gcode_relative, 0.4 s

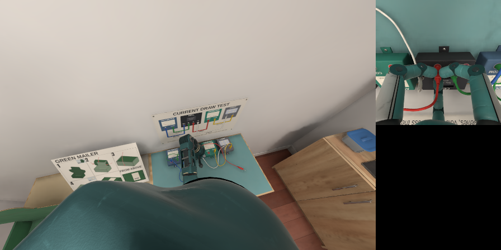R 406 168 53, 11 11 -99, -25 97 7, 7, tips 0 -12 136, 9 5 136, -11 6 136. Base. Head 31 54. Camera 89 36 887, 50 30 -81, 52 -85 0

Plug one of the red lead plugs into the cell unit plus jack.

G91 G1 X0.2 Y-0.1 Z-11.1 A0.0 B0.0 C0.0 S6.6
